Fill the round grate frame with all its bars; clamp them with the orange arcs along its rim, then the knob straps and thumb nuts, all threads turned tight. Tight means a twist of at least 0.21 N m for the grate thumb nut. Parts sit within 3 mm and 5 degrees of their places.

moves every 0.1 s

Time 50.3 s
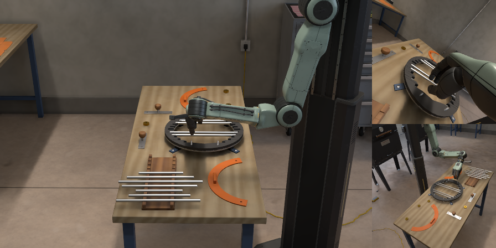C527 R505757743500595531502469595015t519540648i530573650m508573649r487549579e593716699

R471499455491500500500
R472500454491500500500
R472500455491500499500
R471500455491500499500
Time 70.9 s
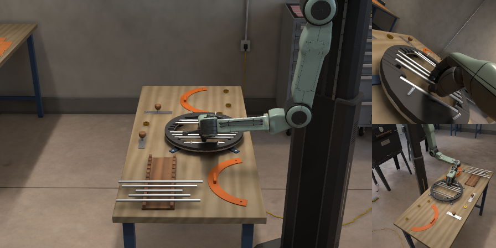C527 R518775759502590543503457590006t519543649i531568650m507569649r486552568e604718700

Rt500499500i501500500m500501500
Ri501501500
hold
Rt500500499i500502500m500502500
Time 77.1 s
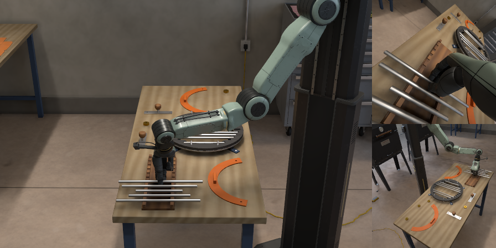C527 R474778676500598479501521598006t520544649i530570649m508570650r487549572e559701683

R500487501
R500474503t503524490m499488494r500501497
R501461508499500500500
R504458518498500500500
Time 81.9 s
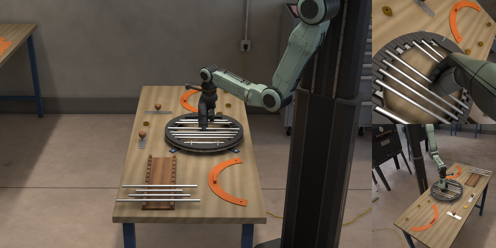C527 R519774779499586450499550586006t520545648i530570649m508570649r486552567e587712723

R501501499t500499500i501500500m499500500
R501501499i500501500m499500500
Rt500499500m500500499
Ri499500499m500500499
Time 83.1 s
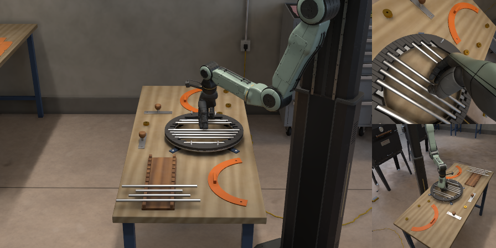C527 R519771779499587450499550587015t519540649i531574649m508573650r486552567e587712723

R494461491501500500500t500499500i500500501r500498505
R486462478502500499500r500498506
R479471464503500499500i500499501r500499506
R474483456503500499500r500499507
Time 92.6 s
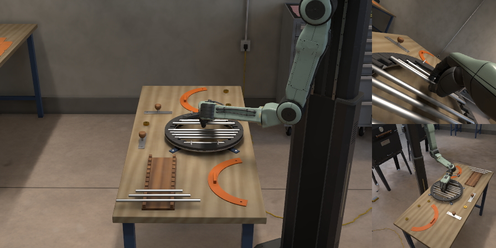C527 R519774789501591542505458591006t519544648i531569650m507570649r487552568e599717705

R500507500
R500504500
R500501500
hold
hold
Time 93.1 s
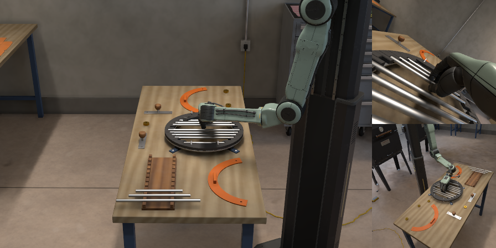C527 R519775789501591542505458591006t519544648i531569650m507570649r487552568e599717705

hold
Rt502513496i499493498m500495498
Rt499500500i500499500m500499500
Rt500499500i500501500m500501500
hold
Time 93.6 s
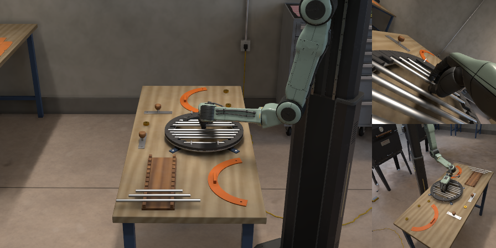C527 R519775789501591542505458591009t519541649i531569650m507570649r487552568e599717705

Rt500500499i500502500m500502500
Ri500503500m500503500
Rt500499499i500504500m500504500
Ri500505501m500504501
Rt501499500m500504501
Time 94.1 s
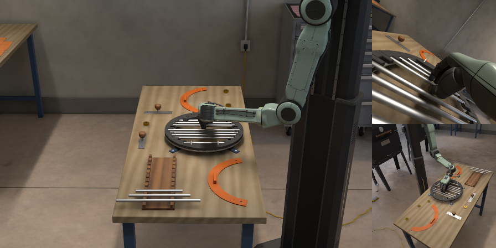C527 R519775789501591542505458591012t519541648i530570649m507572648r487552568e599717705

R500501501
R500497500i501505501
R500489498
R498477495m500500501
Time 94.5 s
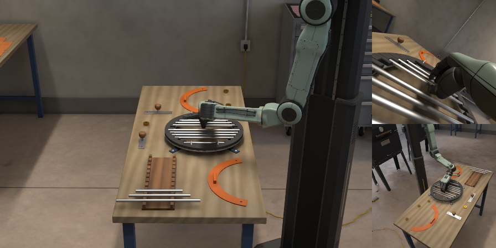C527 R519773789501591542505458591016t520540648i531575650m507575649r487552568e600717705

R495464491499500500500i500500499m500498500r500498503
R488461483497500500500i500498499r500497507
R480466473495500500500i500498500m501499500r500497508
R473477466493500500500r500499507
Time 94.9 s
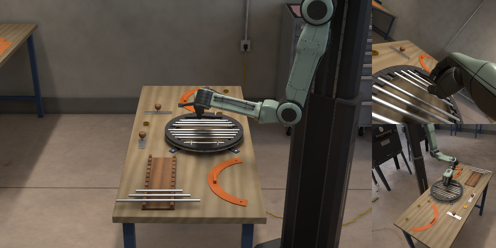C527 R512757779500593537505463593015t520540648i531574650m508573650r487549575e598717704

R468489461491499499500r500500505
R468496458491499499500r500500503
R469499457491500500500
R470500456490500500500r500500501
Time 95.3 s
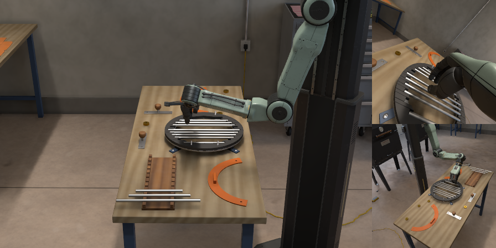C527 R500755763500596527505473596015t520540648i531573650m508573650r487549579e588715704

R472500455490499500500
R473500454490499500500
R475500453490500500500
R477500452490500500500
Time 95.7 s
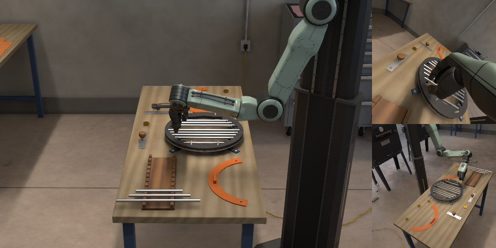C527 R488755743500599513504487599015t520540648i531573650m508573650r487549580e577712701

R478500452490499500500
R480500451490499500500
R483500451490499500500
R485500450490500500500
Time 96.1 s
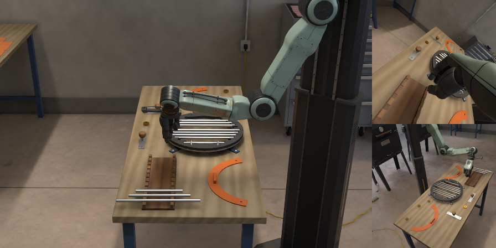C527 R479755718500600498503502600015t520540648i531573650m508573650r487549580e568708696

R487500450490500500500
R488500449489499500500
R490500449489499500500
R493500449490500500500
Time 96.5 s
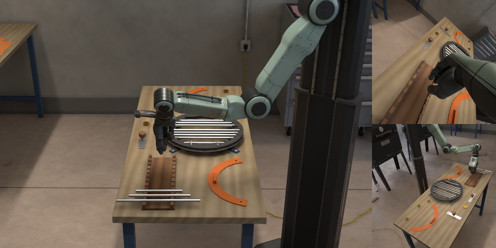C527 R474755698499599485502515599015t520540648i531573650m508573650r487549580e562704691

R495500448490500500500
R497502448490499500500
R498503449490499500500
R500511453491500500500
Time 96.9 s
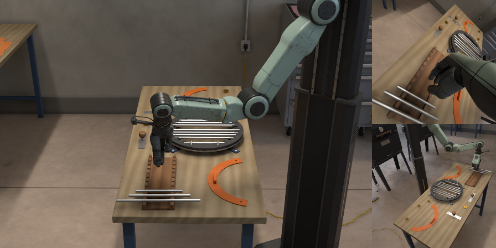C527 R472756674500596471502529596015t520540648i531573650m508573650r487549580e559702684

R500520459492500500500
R500525471494500500500
R500523486
R500516496
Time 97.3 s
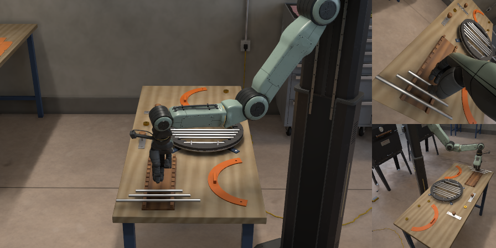C527 R472766661500593464502536593015t520540648i531573650m508573650r487549580e557700681

R500507500499500501500
hold
hold
hold
hold
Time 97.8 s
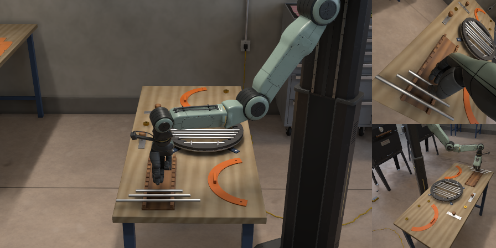C527 R472767661499593463501537593015t520540648i531573650m508573650r487549580e558700681

R501506501
R502513501500499499500
R502519500
R502521500
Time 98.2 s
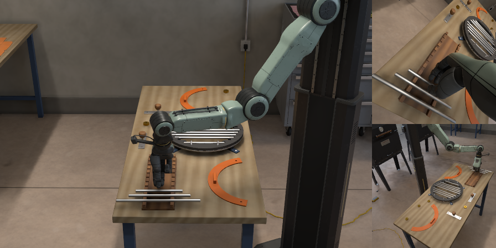C527 R472772661500593463501537593015t520540648i531573650m508573650r487549580e558700681

R501519500
R500513500
R500506500
hold
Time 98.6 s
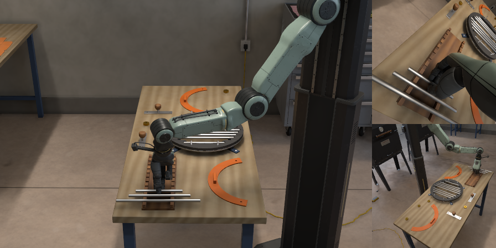C527 R473778661500593463501537593014t520540648i531572650m508573650r487549580e557700681

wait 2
Ri500503500
hold
Ri500503501
hold
Rm500498500
Rt500503500i500498500m500495500
Ri500497500
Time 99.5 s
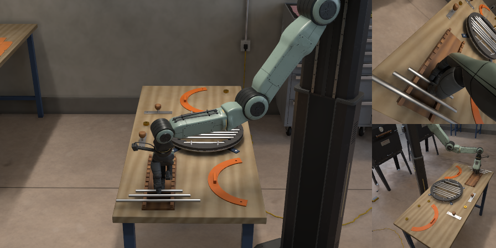C527 R473778661500593463501537593013t520540648i530572650m508572650r487549580e557700681

Rt500504500i500496500m500495500
Rt500498500i500497500m500499500
R500500500t500504499i500500499m500498499
Rt501514495i499496498m499494496r500500497
Rt502524492i498492497m499490495
